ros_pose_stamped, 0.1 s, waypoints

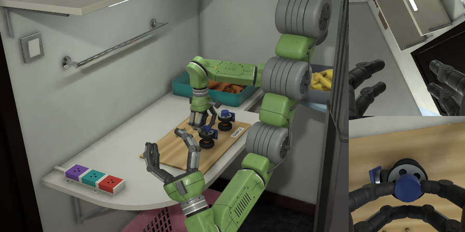R 379 -198 842, -5 4 -100, 50 86 1, 27, tips 17 -20 130, 18 23 131, -18 5 129, -18 -5 130. L 409 450 1153, 43 -53 73, 89 11 -45, 61, tips 19 39 147, 18 -39 147, -18 -39 147, -18 39 147. Base. Camera 233 1407 1697, 14 -89 -44, -99 -14 -4
right_pose: {position: {x: 0.3793, y: -0.1978, z: 0.8415}, orientation: {x: -0.260, y: -0.965, z: -0.011, w: 0.029}}
right_gripper: {position: 0.0266}
right_thumb: {thumb_x: 0.0172, thumb_y: -0.0200, thumb_z: 0.1305}
right_index: {index_x: 0.0184, index_y: 0.0226, index_z: 0.1306}
right_middle: {middle_x: -0.0184, middle_y: 0.0049, middle_z: 0.1295}
right_ring: {ring_x: -0.0184, ring_y: -0.0051, ring_z: 0.1298}
left_pose: {position: {x: 0.4092, y: 0.4503, z: 1.1534}, orientation: {x: 0.031, y: 0.367, z: -0.666, w: 0.649}}
left_gripper: {position: 0.0613}
left_thumb: {thumb_x: 0.0188, thumb_y: 0.0385, thumb_z: 0.1466}
left_index: {index_x: 0.0184, index_y: -0.0388, index_z: 0.1467}
left_middle: {middle_x: -0.0184, middle_y: -0.0388, middle_z: 0.1467}
left_ring: {ring_x: -0.0184, ring_y: 0.0390, ring_z: 0.1466}
base: {forward: 0.0000, left: 0.0000, turn_left: 0.000}

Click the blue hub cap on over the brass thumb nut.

right_pose: {position: {x: 0.3788, y: -0.1987, z: 0.8381}, orientation: {x: -0.259, y: -0.965, z: -0.010, w: 0.026}}
right_gripper: {position: 0.0131}
right_thumb: {thumb_x: 0.0181, thumb_y: -0.0025, thumb_z: 0.1204}
right_index: {index_x: 0.0164, index_y: -0.0044, index_z: 0.1146}
right_middle: {middle_x: -0.0184, middle_y: -0.0172, middle_z: 0.1124}
right_ring: {ring_x: -0.0184, ring_y: 0.0176, ring_z: 0.1126}
left_pose: {position: {x: 0.4091, y: 0.4501, z: 1.1532}, orientation: {x: 0.031, y: 0.367, z: -0.666, w: 0.649}}
left_gripper: {position: 0.0618}
left_thumb: {thumb_x: 0.0188, thumb_y: 0.0387, thumb_z: 0.1466}
left_index: {index_x: 0.0184, index_y: -0.0386, index_z: 0.1467}
left_middle: {middle_x: -0.0184, middle_y: -0.0394, middle_z: 0.1467}
left_ring: {ring_x: -0.0184, ring_y: 0.0395, ring_z: 0.1466}
base: {forward: -0.0002, left: 0.0002, turn_left: 0.000}
